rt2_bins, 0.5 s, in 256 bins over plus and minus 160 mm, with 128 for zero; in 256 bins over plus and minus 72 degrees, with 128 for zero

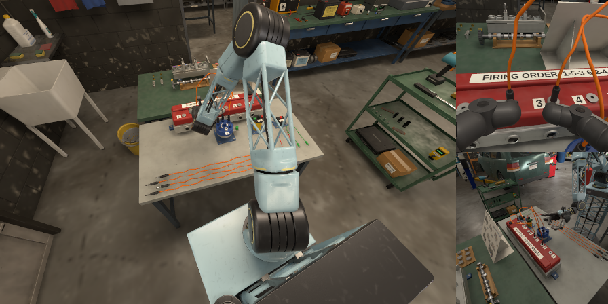R 835 -79 271, 87 -32 -37, -35 -94 1, 21, tips 0 -24 158, 30 122 160, 0 21 160, -30 124 157. Base. Camera 5 169 975, 53 -27 -81, -45 -89 0

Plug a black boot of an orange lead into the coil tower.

0 83 87 114 133 149 162 220 128 128 128 128 129 127 128 128 128 128 128 128 128 128 128
